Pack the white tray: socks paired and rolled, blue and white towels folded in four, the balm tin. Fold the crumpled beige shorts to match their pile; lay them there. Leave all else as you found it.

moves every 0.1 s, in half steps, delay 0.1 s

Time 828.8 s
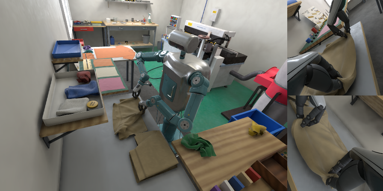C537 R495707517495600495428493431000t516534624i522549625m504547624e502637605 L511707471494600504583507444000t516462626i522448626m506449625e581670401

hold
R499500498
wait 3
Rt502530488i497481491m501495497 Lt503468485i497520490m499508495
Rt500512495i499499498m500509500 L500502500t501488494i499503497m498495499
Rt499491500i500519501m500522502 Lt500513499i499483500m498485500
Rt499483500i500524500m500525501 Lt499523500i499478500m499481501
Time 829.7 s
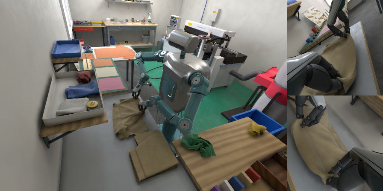C537 R495707516495600495428493431002t516535624i521552626m504552624e502637605 L511707471494600504583507444000t515461624i522446626m505445625e581670401

Rt499479501i499522499m501519500 Lt500525500i499478499m500484500
Rt500488500i499513499m501510499 Lt500513500i500488499m500488500
Rt500496500i500505500m500504500 Li500496500
hold
Lt500499500
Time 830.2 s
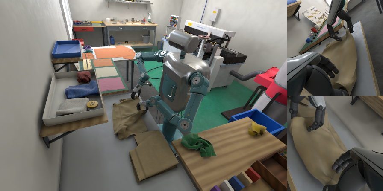C537 R495707517495600495428493431045t515517624i521576625m504576625e502637605 L511707471495600504583507444045t515484625i521423626m504424625e581670401

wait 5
R500492500 L500492500
R500476500e496484501 L500476500
R500466500 L500466500
R500466500 L500466500
R497468499500496500500 L499468498501502502500
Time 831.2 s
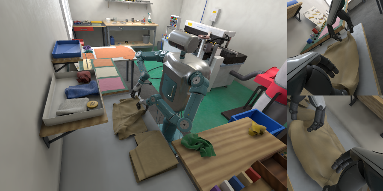C537 R495702517495600495428493431045t515517624i521576625m504576625e501634606 L511702471494600504583507444044t515483624i521423626m504424625e579669400

R494468502498490501500 L496468493501506502500
R488470503498486501500 L495470484501510502500
R481472503498484501500 L492470477501512502500
R472474504498484501500 L488474467503510501500
R466474506498486501500 L482476459503510501500e500464467
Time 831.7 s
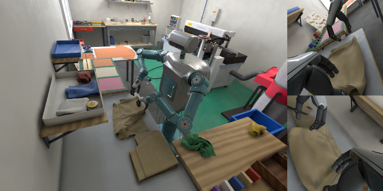C537 R492694517495600494436492424044t515517624i521576625m504576625e503627610 L510694467493600505578509438044t515483624i521423626m504424625e578663395

R459476508498486501500 L482476452501510502500
R455478508498484501500 L480476448501510502500
R464482507498488501500 L483482456501508502500
R483490504
hold
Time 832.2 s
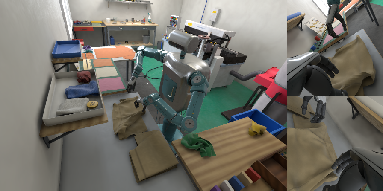C537 R482688519495600492446490417044t515517624i521576625m504576625e505623613 L505688455492599507573511432044t515483624i521423626m504424625e579656389

L500500500
hold
B504501500
B517501500
B531501500
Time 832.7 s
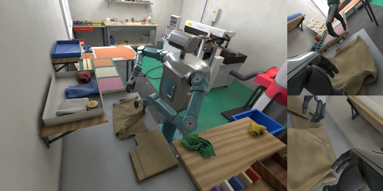C537 R480688518494599491446490417044t515517624i521576625m504576625e503623612 L503688454492599507573511432044t515483624i521423626m504424625e576656387

R492504498500500500500 B539502500
B537502500
L503498501 B526501500
hold
hold
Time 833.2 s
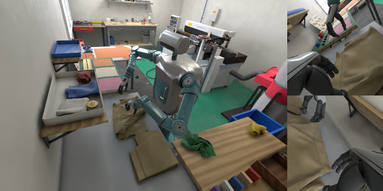C537 R464688511495599491446490417044t515517624i521576625m504576625e488623605 L488688447493599507573510432044t515483624i521423626m504424625e562656381

hold
hold
hold
hold
hold
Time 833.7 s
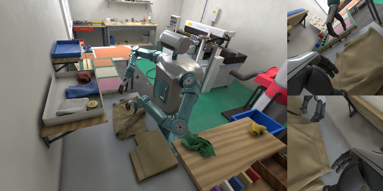C537 R466688511494599491446490417044t515517624i521576625m504576625e489623606 L489688448492599507573511432044t515483624i521423626m504424625e563656381

R496502498500494500500 L496502491498502501500
R491504494500486500500 L490504481498504501500
R488506489500480500500 L484504472497506502500
R487508487502478499500 L482506466496508505500
R485508488502474499500 L480508463496510505500
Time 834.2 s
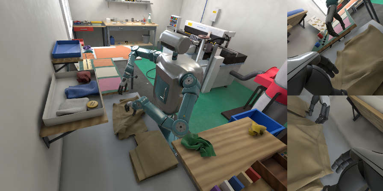C537 R463689509496600491457490410044t515517624i521576625m504576625e487622604 L486689442490599505570511429044t515483624i521423626m504424625e563654380

R484508487500472500500 L481508460495510503500
R481508486501470502500 L480508458495510503500
R480510484503468501500 L476508456496510505500
R479510483502468499500 L475508452496512505500
R479510483500468500500 L475508452494512506500
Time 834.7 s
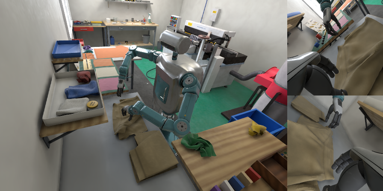C537 R459692505498600492483492402044t515517624i521576625m504576625e481620597 L480691431487599503562510422044t515483624i521423626m504424625e563652378

R480510484500466500500 L475508452494512506500
R480510484503466501500 L476508453493512504500
R481510482503466501500e477512462 L476508453493510504500
R481508482500466500500e479514461 L475510454496510505500
R483508485500468500500 L477508458496510505500
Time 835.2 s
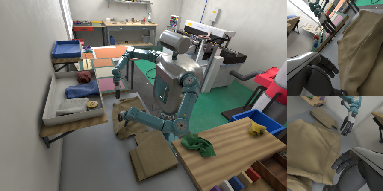C537 R453694501501600493514493401044t515517624i521576625m504576625e475623588 L473694418482598500553509416044t515483624i521423626m504424625e561650378

R484508487500470500500 L479508461495510503500
R484508487500474500500 L482506462495510503500
R487508487500476500500 L483506463495508503500
R488506489501480502500 L486506471495506503500
R490506492503484501500 L487504477498506504500
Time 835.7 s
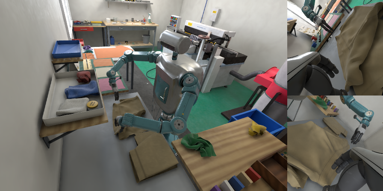C537 R450696497503600493537493407044t515517624i521576625m504576625e472627579 L468695408479598497545507411044t515483624i521423626m504424625e557650380

hold
R497502499500498500500
L500500500
R500500500
hold
hold
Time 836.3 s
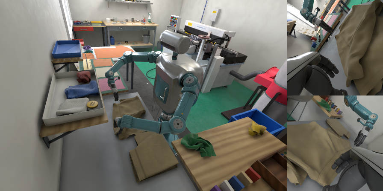C537 R449697497503600494541493409044t515517624i521576625m504576625e471628577 L467695406478598497544507410044t515483624i521423626m504424625e556649380

hold
R501498502
hold
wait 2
R501506497t500503500i500498500 L498506504499510498500
R503510493t500508500i500495500m500498500 L495510511498520497500
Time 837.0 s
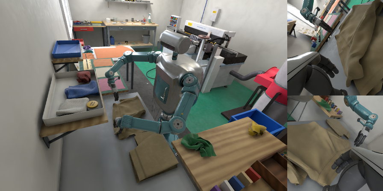C537 R449697497503600494540493409044t515517624i521576625m504576625e471628577 L467696407478598497541507409044t515483624i521423626m504424625e555649381

R503514491t500503500i500498500m500499500 L494512513498524497500
R503516493503500501500t500499500i500501500 L495514511498524497500
R504516495i500502500 L496514508498524497500
R502518496 L497516507499524498500
R502520496 L496518505499524498500
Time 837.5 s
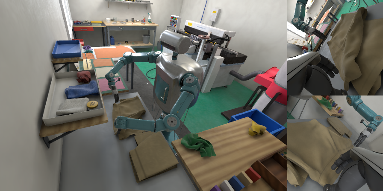C537 R450701495503600495540494409041t515519624i521575626m504575625e471629575 L466699409481598500522505403044t515483624i521423626m504424625e548649385

R501518497501500502500 L498518504498522497500
R500520500 L498520501498514497500
R500524500 L500522500
R500526500e499508491 L500526500
R502526499 L500528500
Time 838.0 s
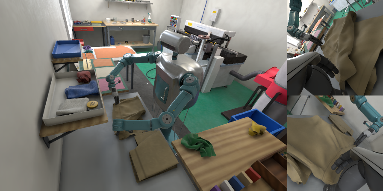C537 R450706495502600495541495409041t515519624i521575625m504575625e471632573 L466705410483598502510504401044t515483624i521423626m504424625e542649389

R500528500 L500530500
R500528500 L500528500
R500518500 L500518500
hold
Li500501499
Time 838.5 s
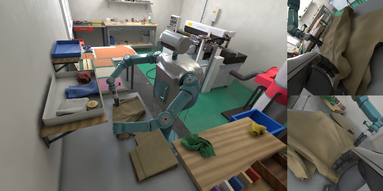C537 R450712495502600495541495409041t515519624i521575625m504575625e471635571 L466711410483598502510504401044t515483624i521424625m504424625e542652392

hold
Rt500503500i500497500m500498500 Lt500497500i500504500m500503500
R501500497t500505500i500495500m500496500 L499502503t500495500i500504500m500505500
R501500494497500499500i500495500m500496500 Lt500495500i500504500m500505500
R501500494t500504500i500494500m500496500 L499500506t500495500i500505500m500505500
R501502494497500499500t500504500i500494500m500496500 L500500507t500496500m500505500
R503502493i500494500m500496500 L500500507501500502500t500496500i500504500m500505500
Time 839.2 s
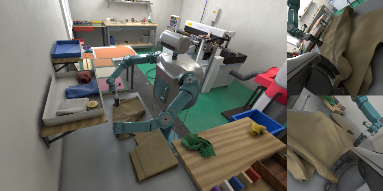C537 R450712494502600494541494409030t515524624i521568626m504570625e471636571 L466711411483598502510503401032t515477625i521429625m504430625e542652392

R503502493499500498500t500504500i500494500m500496501 L499500506t500496500i500505500m500505500
R504502495498500497500t500504500i500494500m500496501 L499500506t500495500m500505500
R504502495t500504500i500494500m500495500 L500502507t500495500i500505500m500505500
R504502495497500499500t500505500i500493500m500495500 L500502507t499495500i500505500m500505500
R503502493t500505500i500493500m500495500 L499500506502500499500t499495500i500505500m500505500
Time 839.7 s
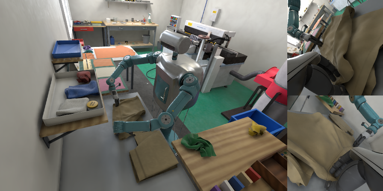C537 R451712492504600492540492409018t515528624i521560626m504563625e471637571 L466711413482598502510504401018t516470625i521436625m504438625e542653392

R501502494497500499500t500505500i500493499m500495500 L499500506t500495500i500505500m500505500
Rt500505500i500492499m500495500 L499500506t500495500i500505500m500506500
R500500500497500499500t499506500i500493499m500495500 L499502506t500495500i500505500m500506500
R500500500t499506500i500493499m500495500 Lt500495500i500506500m500506500
R500500500497500499500t500506500m500494500 Lt500494500i500506500m500506500
